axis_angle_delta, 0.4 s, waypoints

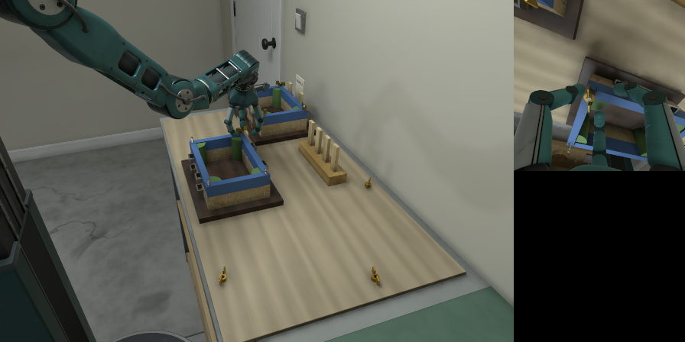R 506 344 136, 0 -1 -100, -17 -98 1, 51, tips 0 -34 153, 29 17 153, -30 17 152. Base. Camera 202 -697 709, 26 79 -56, 95 -32 -2

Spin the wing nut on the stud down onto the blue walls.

position: 0.7 -2.9 0.0; rotation: 0.64 -0.76 0.12 0.3; gripper: 5.2; thumb: 0.0 0.0 0.0; index: 0.1 0.0 0.0; middle: -0.1 0.0 0.0
base: 0.0 0.0 0.0
